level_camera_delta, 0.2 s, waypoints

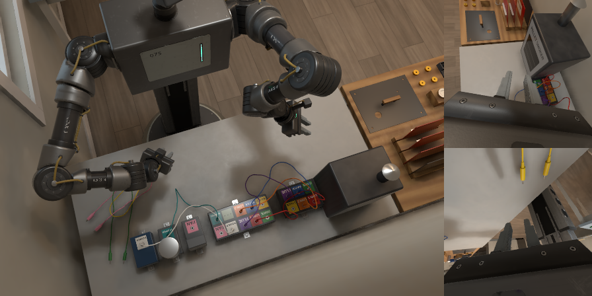R -186 1361 454, 23 77 59, -90 -6 43, 26. L 325 1187 492, 71 70 -6, -8 0 -100, 26. Base. Camera 1489, 2 94 33, 100 -2 0

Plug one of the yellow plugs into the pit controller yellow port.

R474502485495486498500 L500500500 B500500500
